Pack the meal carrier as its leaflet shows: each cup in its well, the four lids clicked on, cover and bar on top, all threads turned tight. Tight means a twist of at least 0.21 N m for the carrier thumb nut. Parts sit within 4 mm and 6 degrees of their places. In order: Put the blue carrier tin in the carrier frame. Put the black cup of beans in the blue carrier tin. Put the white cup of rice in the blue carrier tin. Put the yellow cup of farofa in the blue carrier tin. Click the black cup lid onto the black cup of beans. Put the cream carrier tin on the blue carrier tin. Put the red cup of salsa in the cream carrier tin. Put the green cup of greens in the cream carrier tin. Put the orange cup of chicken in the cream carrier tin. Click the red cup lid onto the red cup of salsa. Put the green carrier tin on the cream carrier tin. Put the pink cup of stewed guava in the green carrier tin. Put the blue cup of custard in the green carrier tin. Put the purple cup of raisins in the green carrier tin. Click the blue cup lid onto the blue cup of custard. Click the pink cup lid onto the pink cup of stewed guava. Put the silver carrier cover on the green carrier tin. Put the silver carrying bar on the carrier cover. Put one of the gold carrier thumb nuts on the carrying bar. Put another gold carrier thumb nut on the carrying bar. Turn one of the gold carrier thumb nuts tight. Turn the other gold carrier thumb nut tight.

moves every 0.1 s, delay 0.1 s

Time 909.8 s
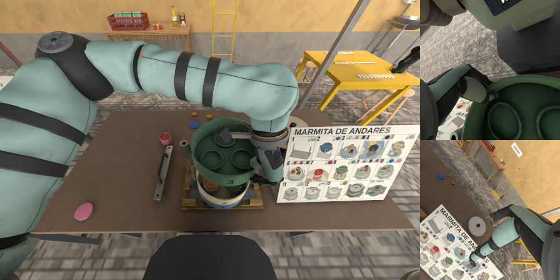C551 R600538316500600500483500599081t513490603i518589604m503590605e620514224 L524585289482596523441470575000t513467604i518457605m504456605e448529306 E500543

L499503498501500502500
L499504498501500503500
L499505499
L499506499501501501500
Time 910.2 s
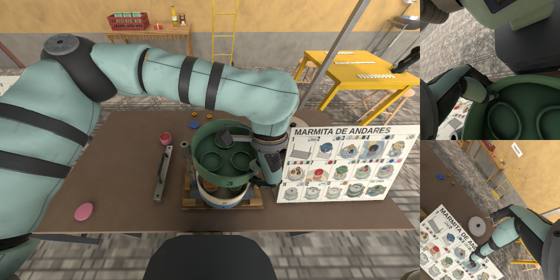C551 R600538316500600500483500599081t513490603i518589604m503590605e620514224 L524587288479595523442469575000t513467604i518457605m504456605e450530306 E500543

L499507499
L499507499
L499506498
L499503498
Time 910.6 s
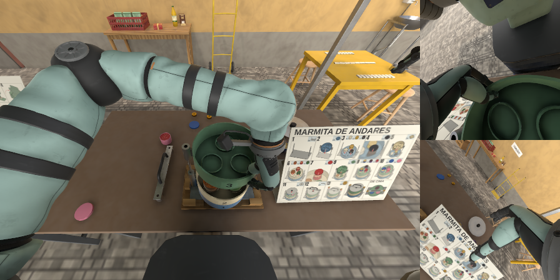C551 R600538316500600500483500599081t513490603i518589604m503590605e620514224 L524591289479595524443468576000t513467604i518457605m504456605e451532306 E500543

L499500499
L499499499
hold
hold
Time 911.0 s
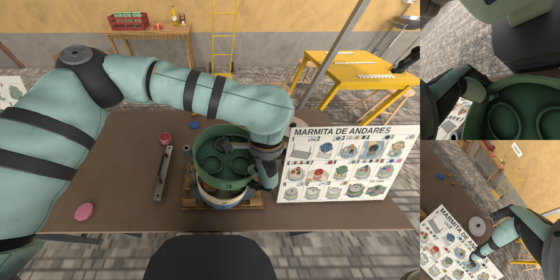C551 R600538316500600500483500599081t513490603i518589604m503590605e620514224 L524592289479595524443468576000t513467604i518457605m504456605e451533307 E500543

L499499498
L499502498
L499505499501499500500
L499508499
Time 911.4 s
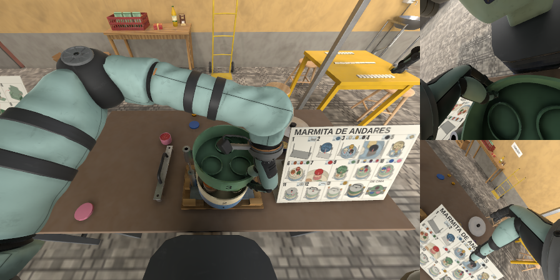C551 R600538316500600500483500599081t513490603i518589604m503590605e620514224 L524593288479595524443468576000t513467604i518457605m504456605e451534307 E500543

L499509499
L499509498
L499509498
L498508499
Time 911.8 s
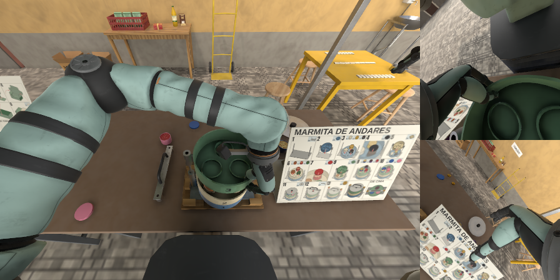C551 R600538316500600500483500599081t513490603i518589604m503590605e620514224 L524598288479595524442468575000t513467604i518457605m504456605e451537307 E500543

L498507499
L499506499
L499504499
L499503499
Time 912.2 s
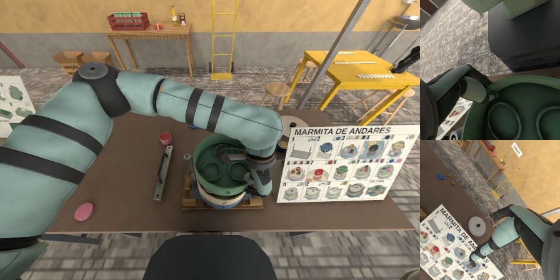C551 R600538316500600500483500599081t513490603i518589604m503590605e620514224 L524602288479595524442468575000t513467604i518457605m504456605e451540308 E500543

hold
hold
hold
L499501499
